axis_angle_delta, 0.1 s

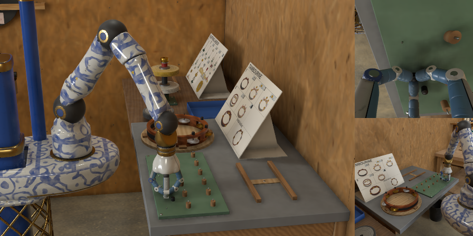R 348 -290 865, 0 0 -100, 76 -65 0, 8, tips 0 -11 132, 11 6 132, -11 6 132. Base. Camera 71 -1758 1705, 19 91 -36, 98 -21 0

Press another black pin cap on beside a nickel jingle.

position: 0.0 0.0 0.1; gripper: 0.0; thumb: 0.0 0.3 -0.2; index: -0.6 -0.3 -0.4; middle: 0.6 -0.4 -0.4
base: 0.0 0.0 0.0
